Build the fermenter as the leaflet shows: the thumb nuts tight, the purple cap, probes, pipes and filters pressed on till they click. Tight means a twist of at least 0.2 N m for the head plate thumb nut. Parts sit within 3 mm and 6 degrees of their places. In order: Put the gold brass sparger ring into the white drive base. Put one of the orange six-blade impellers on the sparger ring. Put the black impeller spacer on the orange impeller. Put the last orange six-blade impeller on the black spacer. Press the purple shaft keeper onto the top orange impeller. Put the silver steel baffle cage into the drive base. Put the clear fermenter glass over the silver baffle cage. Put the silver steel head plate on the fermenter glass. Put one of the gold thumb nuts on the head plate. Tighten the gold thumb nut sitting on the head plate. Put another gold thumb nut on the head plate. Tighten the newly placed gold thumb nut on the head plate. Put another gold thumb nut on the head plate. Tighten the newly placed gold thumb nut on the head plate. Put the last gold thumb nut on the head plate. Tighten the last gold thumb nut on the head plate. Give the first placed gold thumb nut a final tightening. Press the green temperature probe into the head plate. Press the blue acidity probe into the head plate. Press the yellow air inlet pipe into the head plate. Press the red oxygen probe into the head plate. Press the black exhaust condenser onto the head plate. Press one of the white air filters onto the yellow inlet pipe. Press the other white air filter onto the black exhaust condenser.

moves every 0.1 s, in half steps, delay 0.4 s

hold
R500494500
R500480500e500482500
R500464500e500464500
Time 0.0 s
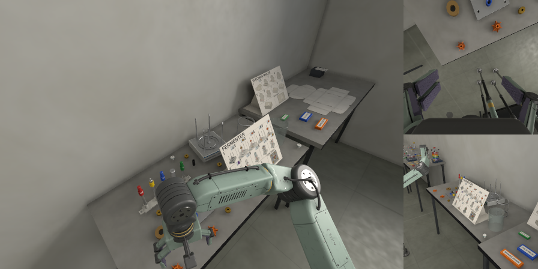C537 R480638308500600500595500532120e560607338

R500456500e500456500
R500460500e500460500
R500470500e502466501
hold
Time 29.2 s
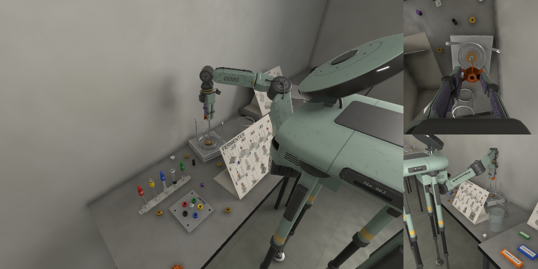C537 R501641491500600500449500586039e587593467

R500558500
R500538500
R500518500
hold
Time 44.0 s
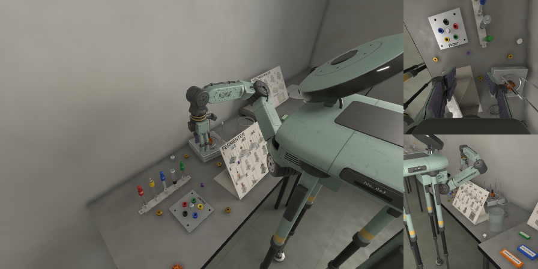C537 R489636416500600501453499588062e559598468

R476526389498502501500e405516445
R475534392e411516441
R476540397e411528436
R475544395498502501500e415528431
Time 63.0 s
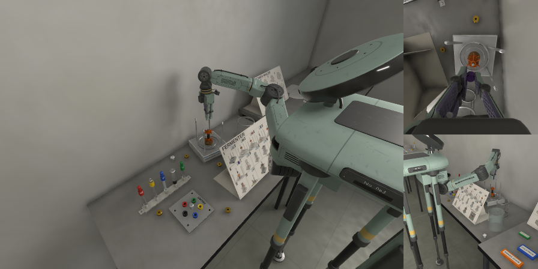C537 R501644492504600494449507586015e583605473

R499576498
R499554498
R500534500
R501516502
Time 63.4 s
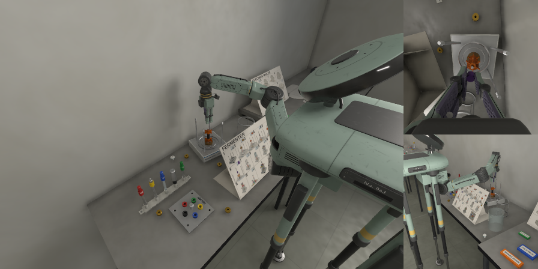C537 R500652493504600494449507586015e584609475

hold
hold
hold
R501512497
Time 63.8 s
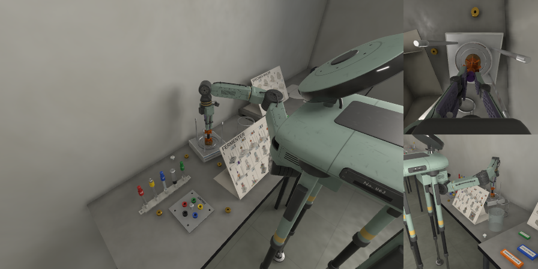C537 R500663493504600494449507586015e585614476

R501524497
R502530499500500500500
R501534497e502510503
R501536497
hold
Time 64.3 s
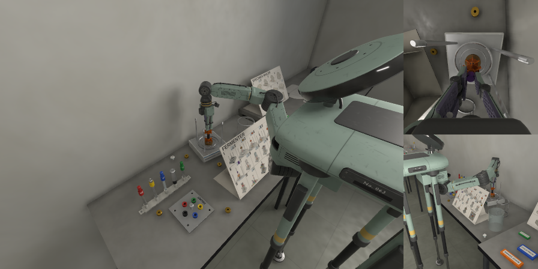C537 R500664493503600494449507586015e586615477

hold
R502516499
R501500497
R501496497
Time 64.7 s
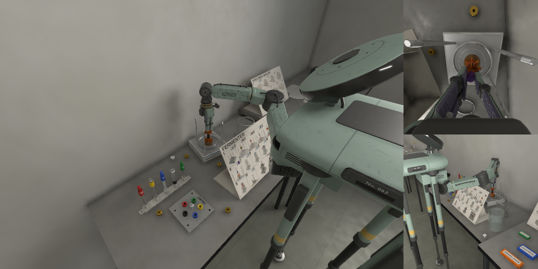C537 R500665493502600496449505586015e586615477

R501494497
hold
hold
R501494497497500499515
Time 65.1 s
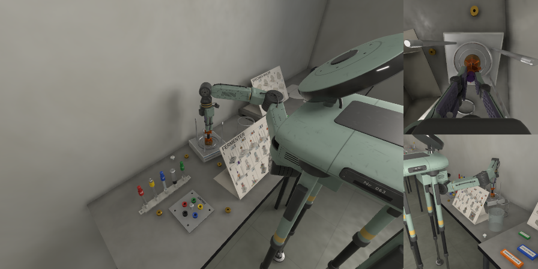C537 R500665493503600495449506586015e586615477

hold
hold
hold
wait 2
R500492500
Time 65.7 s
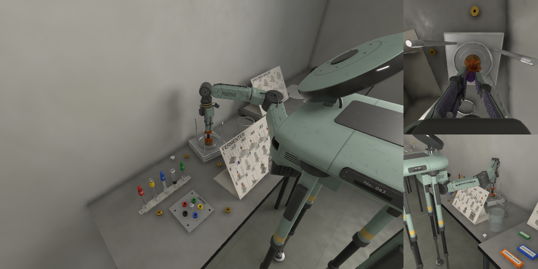C537 R500664492503600494449506586019e586615477

R500474500
R509452506502498499500e503474491
R527432516500492500500e513466487
R549428528501486502540e531470485
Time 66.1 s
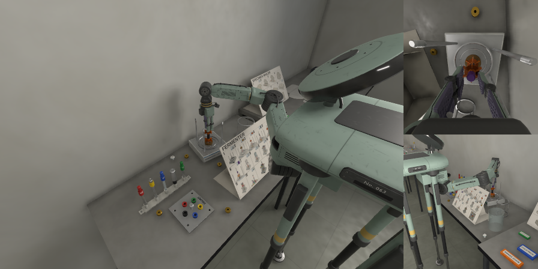C537 R500664492503600494449507586030e586615477

R564438537502480503540e543480486
R578456543501476502540e553492487
R587476542501476502540e562504489
R591500541501476502540e568514487
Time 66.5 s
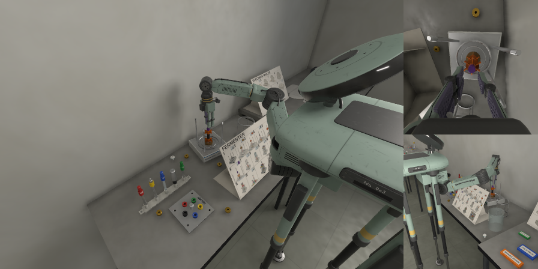C537 R503655494504600494447507585030e587611475

R593518537503476501540e571522485
R591530534503478501540e572524482
R587540532501480502540e571508473
R587544532501480502540e567508471
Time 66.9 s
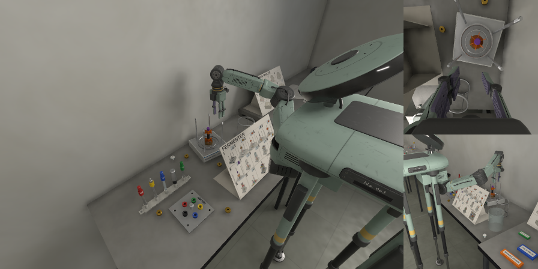C537 R519645502502600496434504575051e598609472

R590546532503480501533e565520472
R586544530503480501500e557532477
R583544529503480501500e552534478
R571536525503482501500e542528480
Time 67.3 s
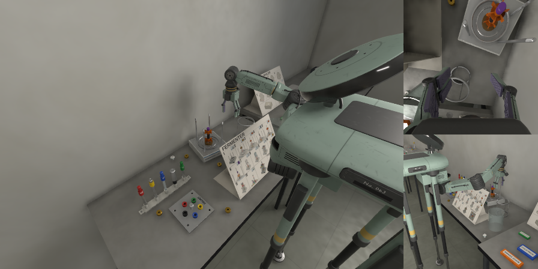C537 R538650510501600497422502563087e613612468

R555526519500486500500e529522486
R534518511500492500500e518514491
R515508505502496499500
R503502501
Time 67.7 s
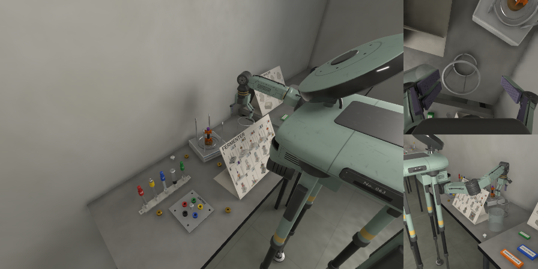C537 R557660516500600499413500550120e626618462

hold
hold
R500530500500504500500
R500558500
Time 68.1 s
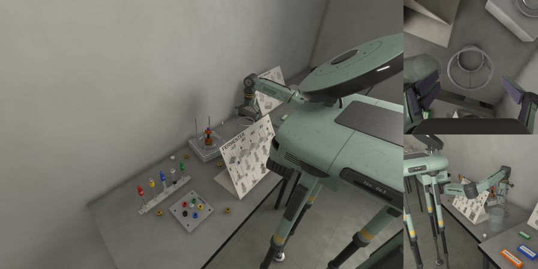C537 R565664519500600500410500544120e631622460

R500570500500504500500e511530498
R500562500500502500500
R500536500
R500512500
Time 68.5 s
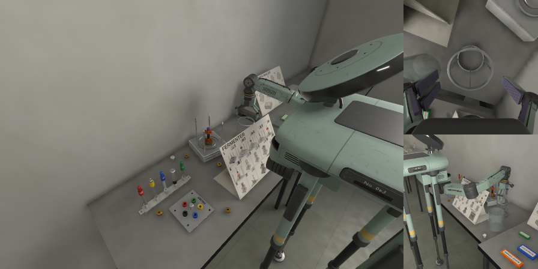C537 R565666519500600500410500544120e631623460

hold
R500500500500500500479
R500500500
hold
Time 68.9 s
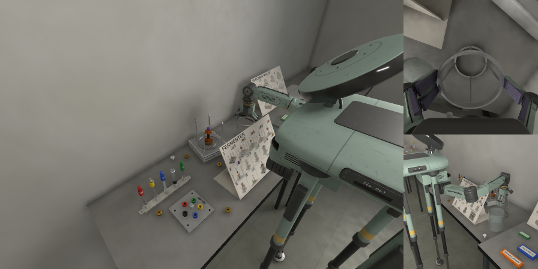C537 R565678519500600500411500546120e633628460

hold
hold
hold
hold
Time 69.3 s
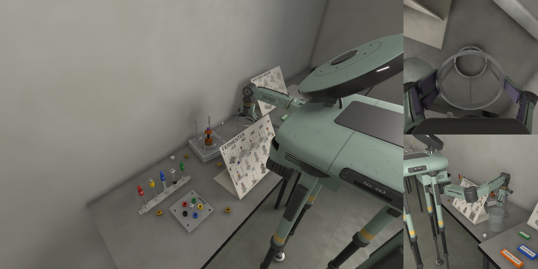C537 R565679519500600500411500546114e633629460

hold
hold
hold
R500488500
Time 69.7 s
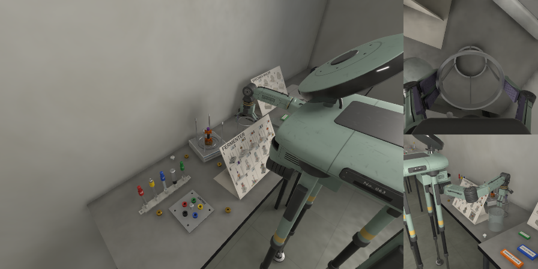C537 R565678519500600500411500546113e633629460

R499472498
R491438497500504500500
R478410493500508500500e478454507
R464396488500512500500e469440508
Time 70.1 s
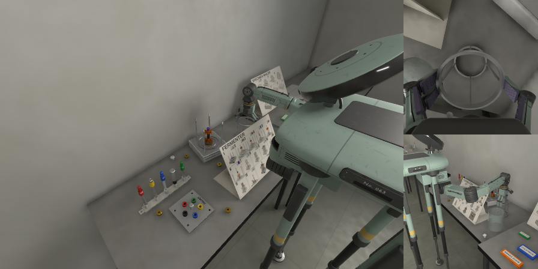C537 R565678519500600500411500546113e633629460

R451398484500516500500e462442511
R445402481500518500500e456442509
R441406479500520500500e452444510
R435406478501522502500e448442508
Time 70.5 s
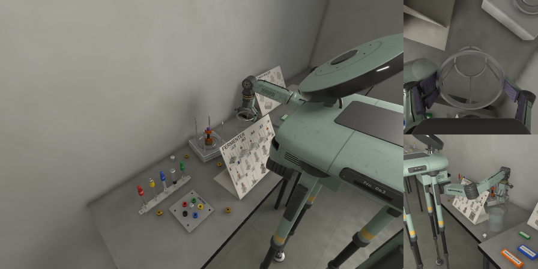C537 R562664518500600500413500549113e630623461

R434408479503522501500e444442505
R432412475500522500500e438444504
R430418474500522500500e435448502
R425424472500522500500e432454501
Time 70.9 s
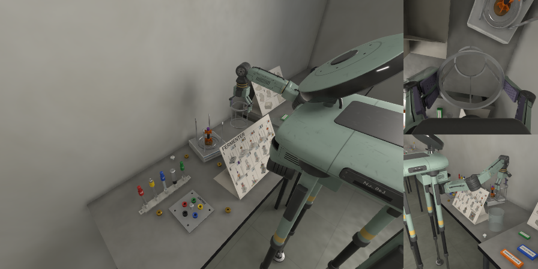C537 R550643514500600500421500561113e621611463

R418430470500520500500e428456499
R408448465501518502500e425462499
R405470459501516502500e429474501
R400490453500514500500
